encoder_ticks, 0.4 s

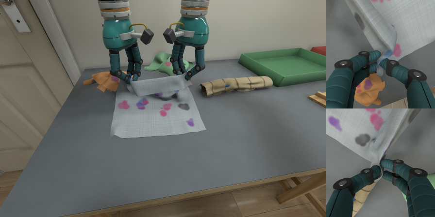R joints 78 37 -69 71 79 -84 13, 543 -128 77, 1 0 -100, 81 59 1, 0, tips 0 -8 143, 12 9 146, -12 9 145. L joints 95 25 -96 61 -78 69 -162, 543 38 76, 0 -1 -100, -82 57 -1, 0, tips 0 5 143, 12 -8 145, -12 -7 145. Torso joints 486. Base. Head -8 42. Camera 191 -12 270, 74 -10 -67, -14 -99 0
2932,2466,1264,2859,2948,1092,2199,0,0,-8,143,12,9,146,-12,9,145,3129,2337,952,2741,1165,2835,202,0,0,5,143,12,-8,145,-12,-7,145,486,0,0,2048,1958,2525

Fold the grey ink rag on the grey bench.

2925,2465,1268,2860,2963,1078,2198,0,0,8,135,12,-5,139,-12,-3,140,3132,2334,941,2742,1189,2842,197,0,0,-8,135,12,5,139,-12,4,139,486,0,0,2048,1958,2525
